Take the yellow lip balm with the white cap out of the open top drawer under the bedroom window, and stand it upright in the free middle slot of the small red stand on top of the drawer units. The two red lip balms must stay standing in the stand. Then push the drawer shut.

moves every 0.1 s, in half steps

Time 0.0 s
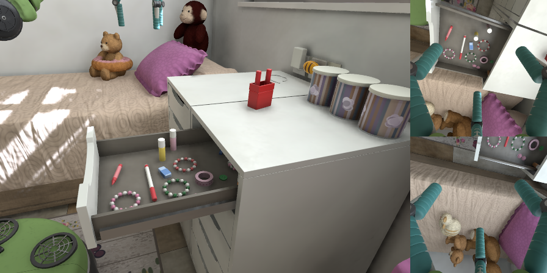C528 R450487335500600500543500590102e390456309 L465510413500600500543500590102e414469459

L500500500500500500460
L503506501501504497460
L507518502502512493460
L512532504503522486472
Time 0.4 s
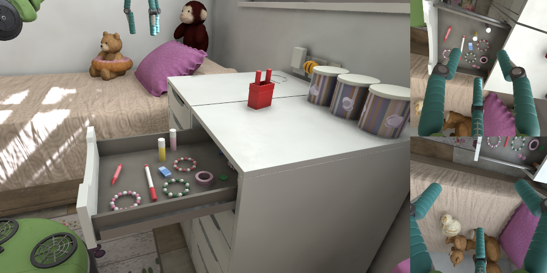C528 R450487335500600500543500590102e390456309 L465512413503600501546498589054e414470459

L519544506504530481500
L522550507505536479500
L522552507505538479500
L522552507505538479500
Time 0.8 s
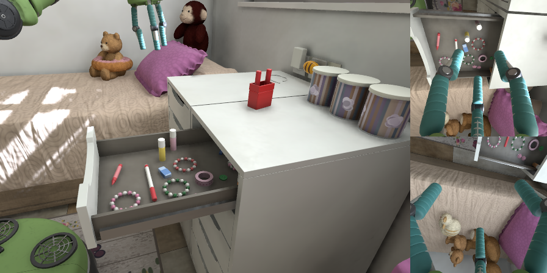C528 R450487335500600500543500590102e390456309 L469520414513599502561490578050e415478464

L521554505504538477500
L521554505504538477500
L521552505505538479500
L522550502505538479500e532676499
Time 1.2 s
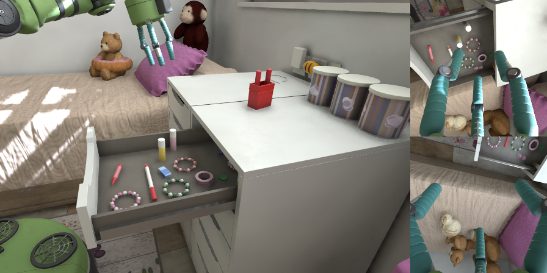C528 R450487335500600500543500590102e390456309 L472529416527596500576479562050e416495469

L523552500507538478500e530686484
L523554504505536479500e509664479
L520554507507536478500e482622487
L518554508507536478500e464592496
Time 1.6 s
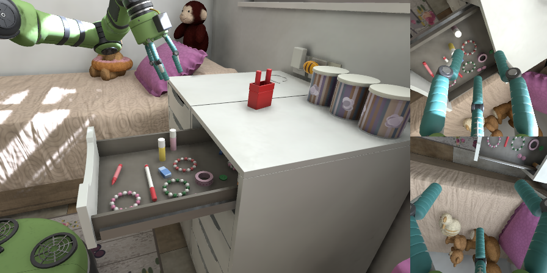C528 R450487335500600500543500591102e390456309 L477538416539592494585467542050e419524466

L514554503506536476500e454580498
L508554499504538477500
L500554496504538477500
L488552492507538478500
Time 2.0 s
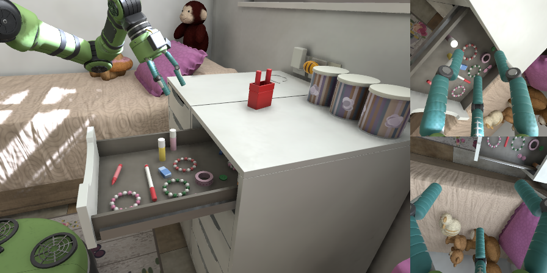C528 R450487335500600500543500590102e390456309 L478548416549586487586454521050e410539465

L477546485507538478500
L467538480507538478500
L460532479504538477500
L457528476504538477500
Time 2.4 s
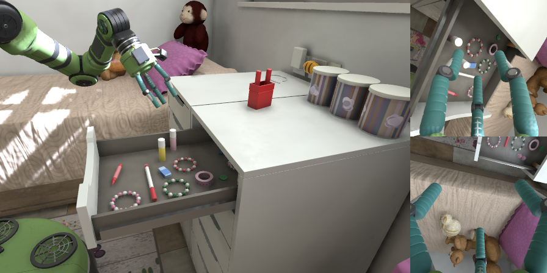C528 R450487335500600500543500590102e390456309 L472556412557578476580440496050e397550462

L457528476504538477500
L462532474505538479500
L469538473505538479500
L479542474505538479500
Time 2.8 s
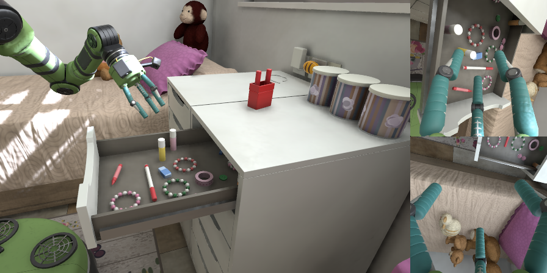C528 R450487335500600500543500590102e390456309 L466562408560571465568431477050e382557459

L488546475504538477500
L497546480505534479500
L503542484504530481500
L505530490504522488500
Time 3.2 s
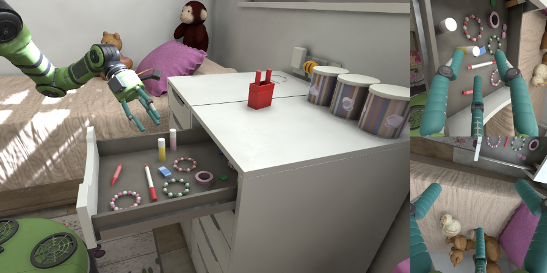C528 R450487335500600500543500590102e390456309 L465569404561566455555425464050e373559457

L504516494502512493500
hold
hold
hold
L503504497
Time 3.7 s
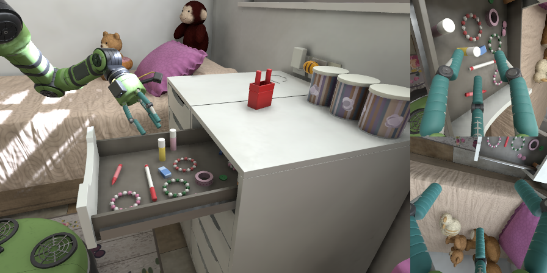C528 R450487335500600500543500590102e390456309 L466571404560564452550423460050e371559457

L508510493
L516518485
L525524480
L528530479
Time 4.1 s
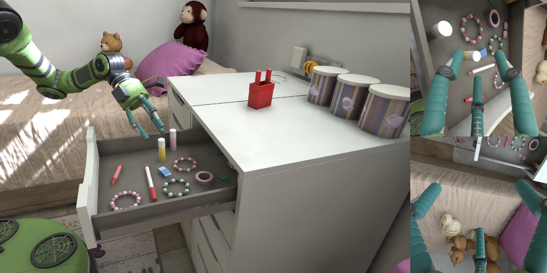C528 R450487335500600500543500590102e390456309 L469574401560564452550423460050e374561456

L528530477e528518483
L523526481e521516483
L517516487e517512487
L508508493
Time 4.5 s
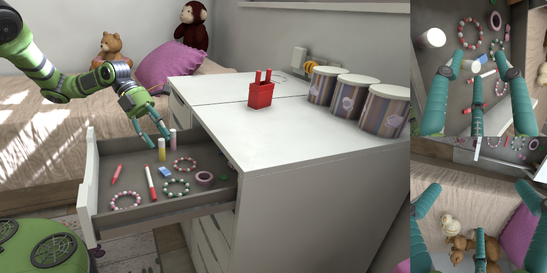C528 R450487335500600500543500590102e390456309 L473578398560564452550423460050e378563454

hold
hold
L500500500
L500500500500500500460
L500500500500500500460
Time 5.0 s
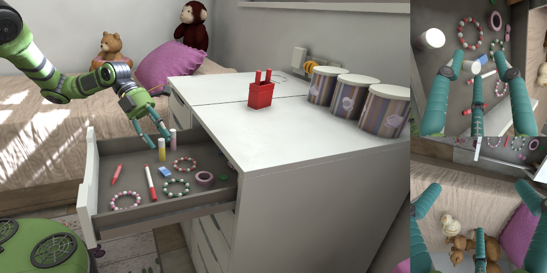C528 R450487335500600500543500590102e390456309 L473578398560564452550423460042e378564453

L500500500500500500460
L500500500500500500468
hold
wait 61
L500488500
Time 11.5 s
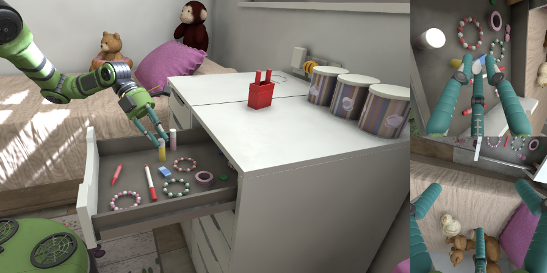C528 R450487335500600500543500590102e390456309 L473578398560564452550423460022e378564453

L500472500
L501448502500492500500
L503426501500484500500
L506400504500474500500e556494500
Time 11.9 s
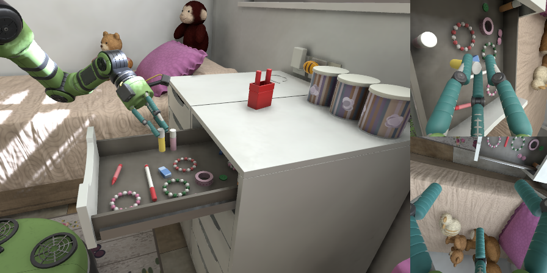C528 R450487335500600500543500590102e390456309 L473571398562564455552423462022e381562454

L511382507500468500500e584486502
L524374512500464500500e612468507
L538376520500462500500e627446514
L551384528500462500500e628426516
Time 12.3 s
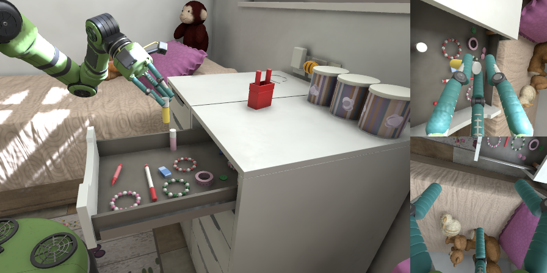C528 R450487335500600500543500590102e390456309 L478547400571564471559423475022e399558456

L565392537500460500500e617412515
L581408544500460500500
L594422550500462500500
L604438555500462500500
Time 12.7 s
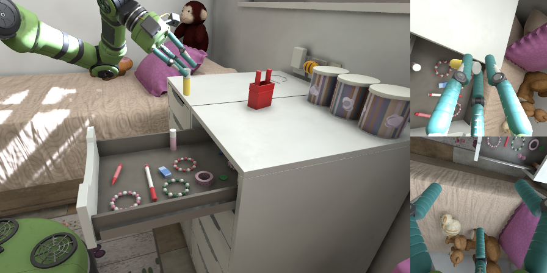C528 R450487335500600500543500590102e390456309 L492531408575565488564424490022e418542459

L612448558499462498500e558422500
L615458561499462498500e554438486
L615464561499462498500e558458467
L615466561501464497500e563472451
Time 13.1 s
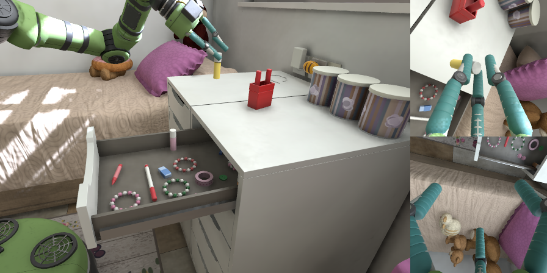C528 R450487335500600500543500590102e390456309 L509524418576565504565424504022e428529457

L616468559501464497500
L617474556501464497500
L617480556501464497500
L612488552501466497500
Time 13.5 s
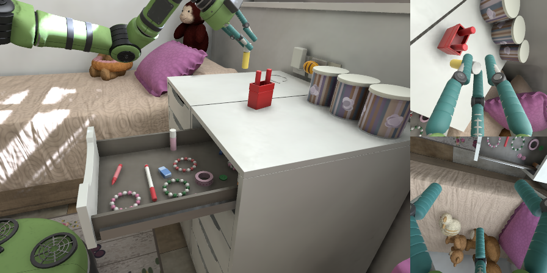C528 R450487335500600500543500590102e390456309 L532519431572565523562424521022e440525445

L601494547502470499500
L577498533502476499500
L553502521502484499500
L528502506
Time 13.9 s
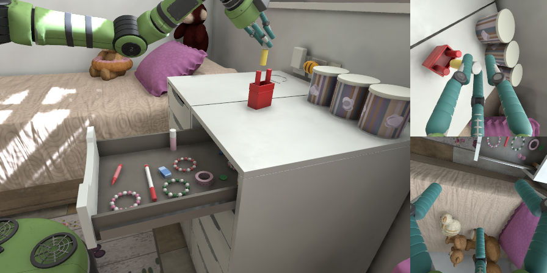C528 R450487335500600500543500590102e390456309 L545518438568565534558424529022e448519433

hold
L505502496
hold
hold
hold
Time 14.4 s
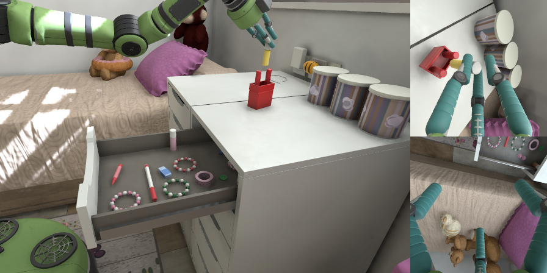C528 R450487335500600500543500590102e390456309 L546518438568565534558424529022e449518432

hold
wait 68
L497508499
L496518500
L496536500
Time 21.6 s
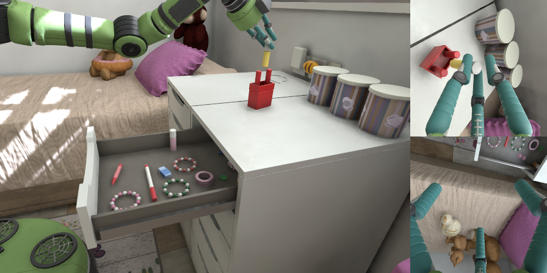C528 R450487335500600500543500590102e390456309 L545519437568565534558424529022e449519432

L497552499
L500566500
L500568500
L500556500
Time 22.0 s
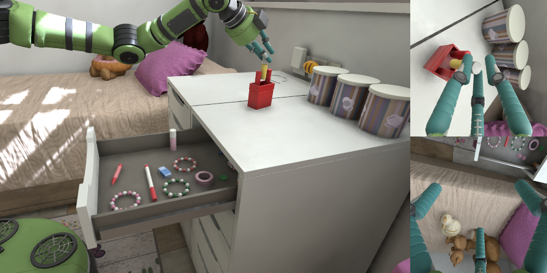C528 R450487335500600500543500590102e390456309 L545530437568565534558424529022e446525435

L500542500
L500528500
L500518500
L500510500
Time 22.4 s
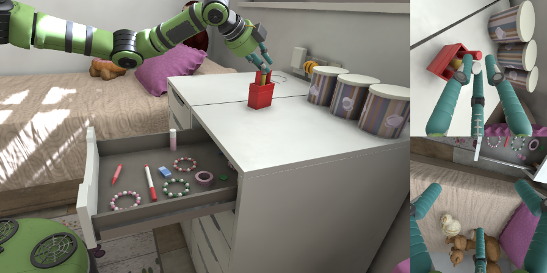C528 R450487335500600500543500590102e390456309 L545536437568565534558424529022e445528436

hold
hold
hold
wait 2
L500500500500500500511
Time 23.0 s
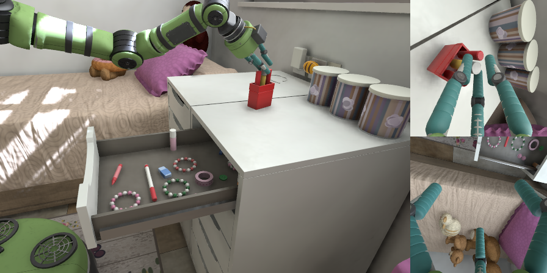C528 R450487335500600500543500590102e390456309 L545536437568565534558424529022e445528436

hold
hold
hold
L500498500
L500490500
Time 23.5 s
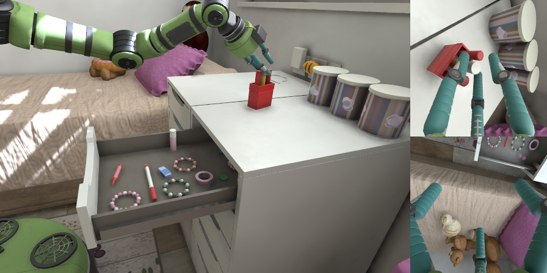C528 R450487335500600500543500590102e390456309 L545536437568565534558424529033e445528436

L500480500
L500464500
L497456499
L498460501
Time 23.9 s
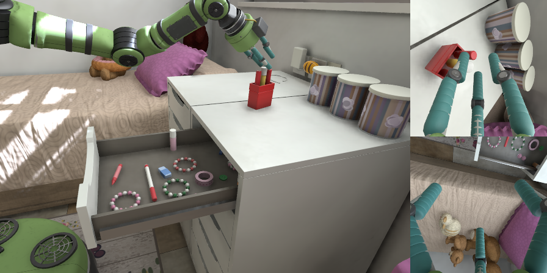C528 R450487335500600500543500590102e390456309 L545531437568565534558424529033e446525435

L500472500
L500486500
hold
L500498500
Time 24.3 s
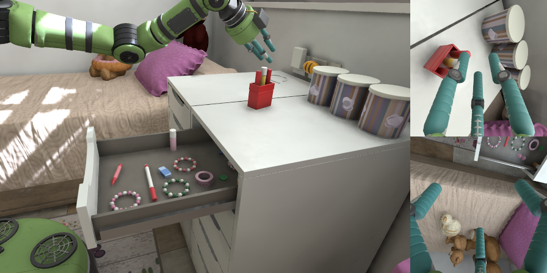C528 R450487335500600500543500590102e390456309 L545528437568565534558424529033e447524434

hold
hold
L491498493
L477494483
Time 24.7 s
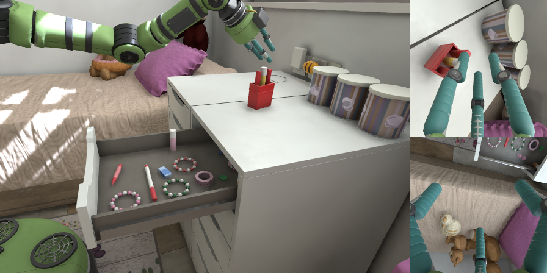C528 R450487335500600500543500590102e390456309 L545527437568565534558424529033e447524435

L450492465499500503500
L429496448499502503500
L412512431498504505500
L404530421
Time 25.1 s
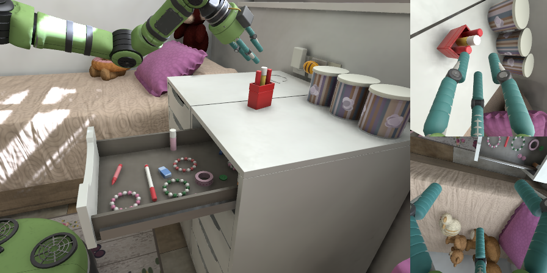C528 R450487335500600500543500590102e390456309 L534527429568565533559424529033e444527438

L403544419498502505500
L404554417498502507500
L404556417498504507500
L406558416498504507500
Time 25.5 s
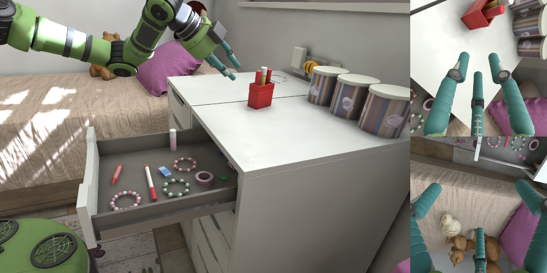C528 R450487335500600500543500590102e390456309 L517535414567567531561426528033e440535440

L406558416498504505500
L406558416498504505500e495520491
L405556414498504505500e506474511
L406556416498502507500e520438518
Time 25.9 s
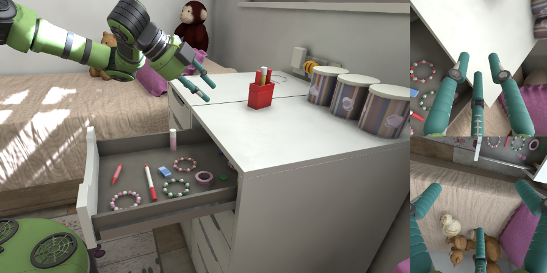C528 R450487335500600500543500590102e390456309 L499546397566569528564428527033e439539439

L405558418497502508500e530420506
L403560419497502508500e536422488
L402560422497502508500e541426467
L399556425498502507540e545430449
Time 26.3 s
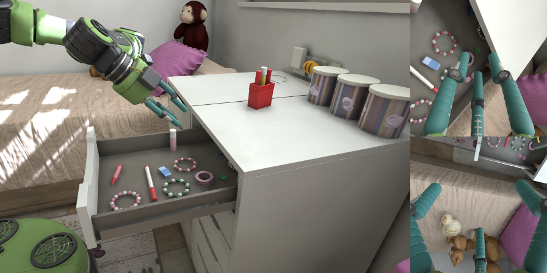C528 R450487335500600500543500590102e390456309 L482556382564572526566430527033e445525438

L393552433498504507540e543432432
L386548443498504507540e541432422
L378544454498502507524e537440411
L373540463498502507500e532448398
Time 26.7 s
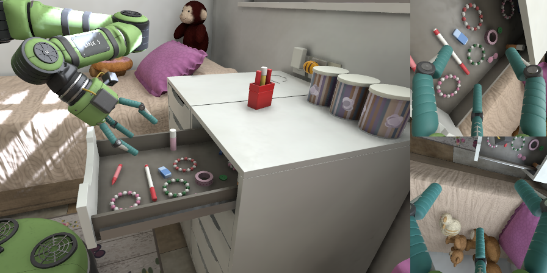C528 R450487335500600500543500591102e390456309 L462564372563574524569433526080e452514425

L372536467498502505500e525456379
L374536467498502505500e517466363
L383544467498502505500e505478355
L396558469500502504500e493490353
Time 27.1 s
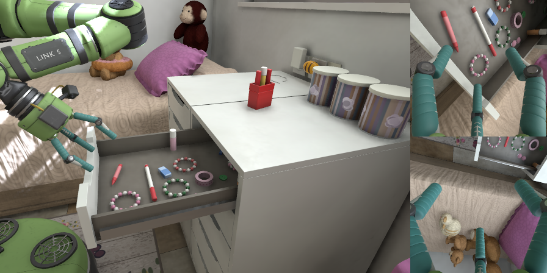C528 R450487335500600500543500590102e390456309 L441571366562576522571435526080e455508402

L433580481500502504500e482494379
L473594491e483498415
L500582500e490502457
L505560502e494510479
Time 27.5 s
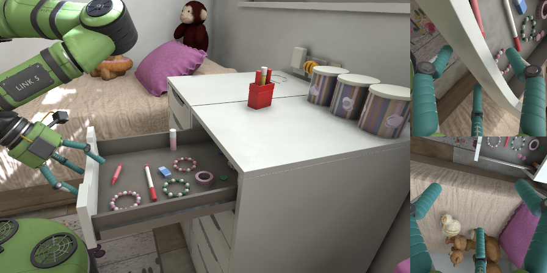C528 R450487335500600500543500590102e390456309 L435584364561576522572435526080e453508384

L503530503
L500512500
L500502500
hold
hold
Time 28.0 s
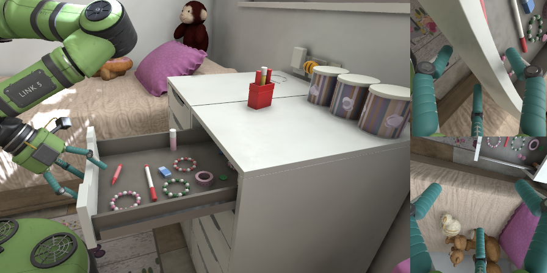C528 R450487335500600500543500590102e390456309 L436588364561577521572436526080e453510383

L507500502
L512500504
L523500509
L532500511501500497500
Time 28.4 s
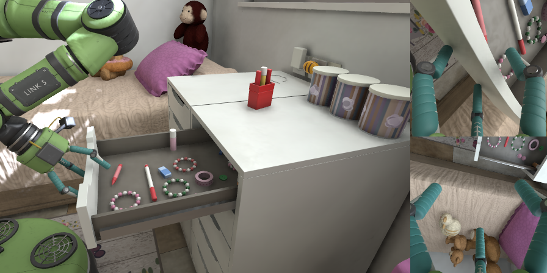C528 R450487335500600500543500590102e390456309 L438588365560577521572436526081e453509385

L544498515503500492500
L562498522504500488500
L579498528507500485500
L594498533507500480500
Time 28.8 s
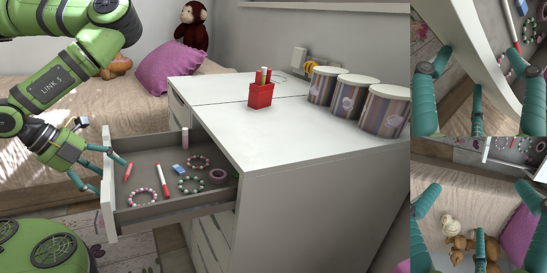C528 R450487335500600500543500590102e390456309 L448588369565572523568431524081e454506391

L604496538509500477500
L610496537509500477500e507496559
L613496538509500477500e506518579
L616496540508500476500e501538592
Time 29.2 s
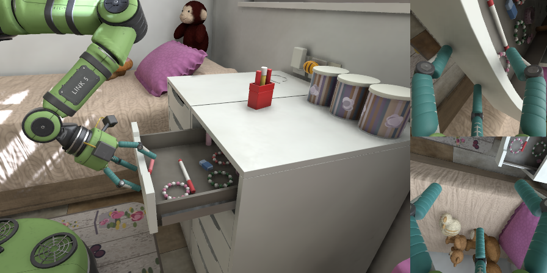C528 R450487335500600500543500590102e390456309 L464588374572564526561423521081e455505401

L616496540508500476500e496544591
L616496540508500476500e491544585
L613502538506500481500e486544582
L608510536503500486500e483546573
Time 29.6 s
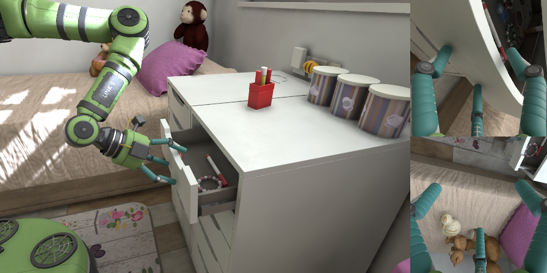C528 R449487335500600500543500590102e390456309 L485588382580552529549415518081e454513416

L596516534e481542563
L585520532e485530544
L568516528502500499500e490518525
L553512521502500499500e493512520
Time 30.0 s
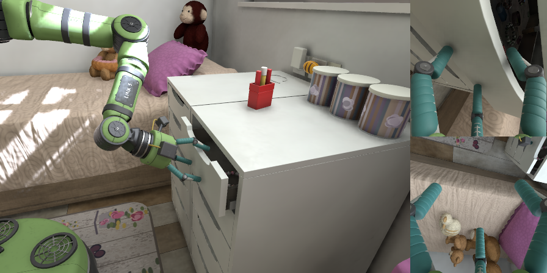C528 R449487335500600500543500590102e390456309 L498590386582550529547414517081e451518425

L536510516e493514515
L527510513e493514515
L523510510
L521510511
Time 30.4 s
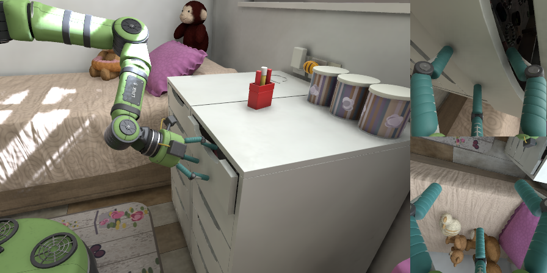C528 R449487335500600500543500590102e390456309 L503590388582550529547413517082e450519427

L521510511
L519510510
L516510509
L509510507
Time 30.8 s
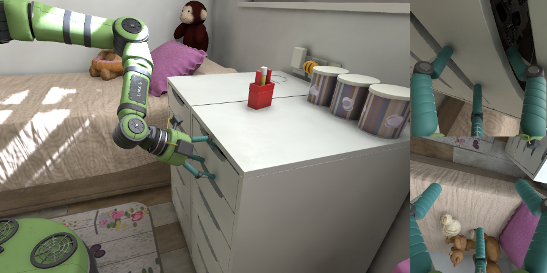C528 R449487335500600500543500590102e390456309 L507590389582550529547413517082e450519428

hold
L506510504
hold
hold
L506502504500500500505
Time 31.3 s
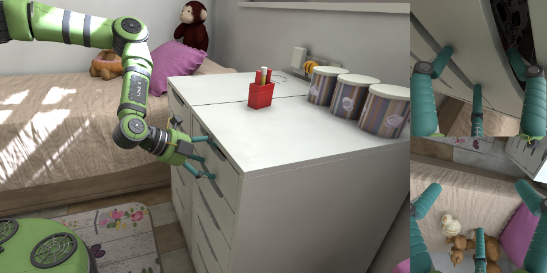C528 R449487335500600500543500590102e390456309 L507590390582550529547413517082e450519428

L504496505
L501494502
L495486498
L479478491
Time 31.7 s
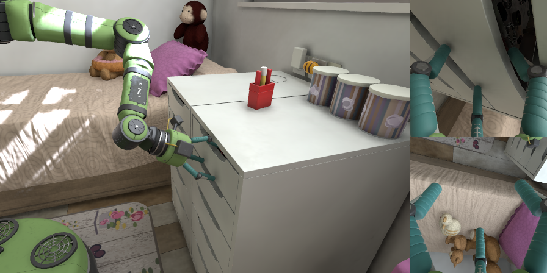C528 R450487335500600500543500590102e390456309 L507590390582550529547413516086e450519428

L462468484
L445456480
L441454480
L444446481
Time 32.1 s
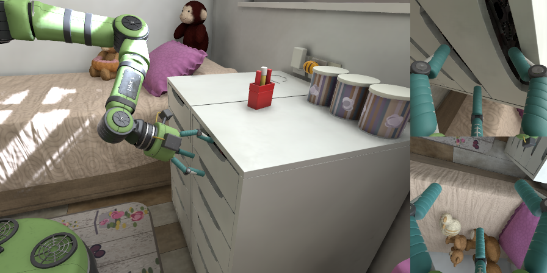C528 R450487335500600500543500590102e390456309 L499584387582550529547413517087e450518429

L451436482e504472499
L458438486
L469446491
L480462493
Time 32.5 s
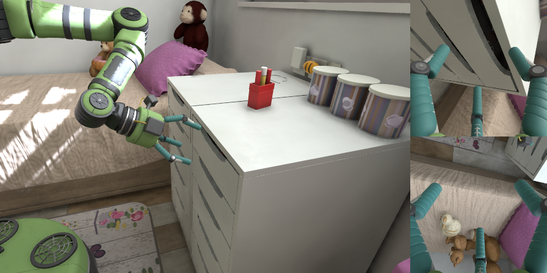C528 R450487335500600500543500590102e390456310 L491573384582550529547413517087e450513430

L487474494
hold
L497494499
hold
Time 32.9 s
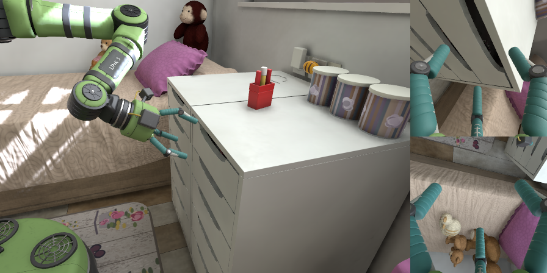C528 R450487335500600500543500590102e390456310 L490570383582550529547413517087e451512430

L500500500
hold
hold
hold
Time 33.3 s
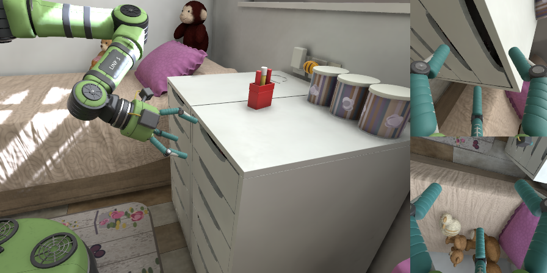C528 R450487335500600500543500590102e390456310 L490570383582550529547413517087e451512430

hold
hold
hold
hold
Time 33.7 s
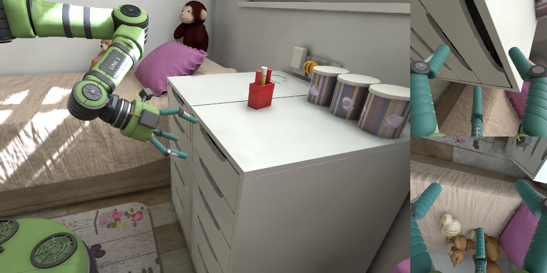C528 R450487335500600500543500590102e390456310 L490570383582550529547413517087e451512430

done
